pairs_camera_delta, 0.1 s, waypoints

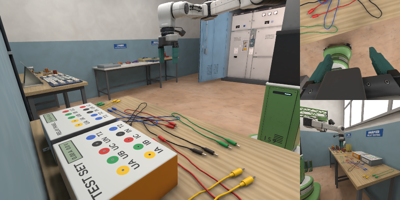R 94 -203 829, 6 95 31, -56 -22 80, 94. Base. Camera 335, -6 -95 -31

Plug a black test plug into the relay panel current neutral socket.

position x=+0 y=+0 z=+0 | base forward=+68 left=+50 turn_left=+0.0
